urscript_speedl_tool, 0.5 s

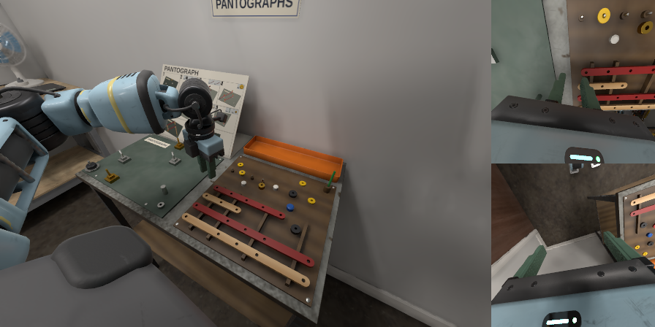R 301 186 5, 0 100 0, -83 0 57, 110. L -109 343 390, -1 100 0, 71 0 -70, 29. Base. Head 34 39. Camera 414, 0 63 78, 100 0 0

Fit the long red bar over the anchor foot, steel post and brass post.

speedl(in_tool([0.000, 0.000, 0.000, 0.00, 0.00, 0.00]), a=5) # right
rq_move(0) # right
speedl(in_tool([-0.033, 0.234, 0.001, 0.00, -0.02, 1.49]), a=5) # left
rq_move(188) # left
set_base([0.000, 0.000, 0.000])
set_head([0.00, 0.00])
